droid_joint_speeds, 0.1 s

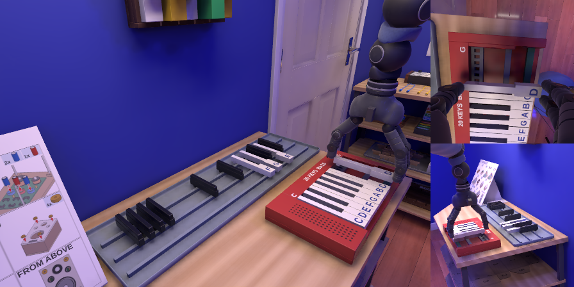R joints 123 53 -127 122 -72 11 -29, 639 -339 81, 0 0 -100, -100 -6 0, 139, tips 0 -81 178, 15 81 179, -15 81 179. Torso joints 576. Base. Camera 442 356 438, 66 -61 -43, -69 -72 -3

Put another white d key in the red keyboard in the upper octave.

[-0.02, 0.00, 0.00, 0.01, 0.01, -0.02, 0.01, 0.18, 0.000, 0.000, 0.000, 0.000, 0.000, 0.000, 0.000, 0.000, 0.000, -0.001, 0.000, 0.000, 0.00]
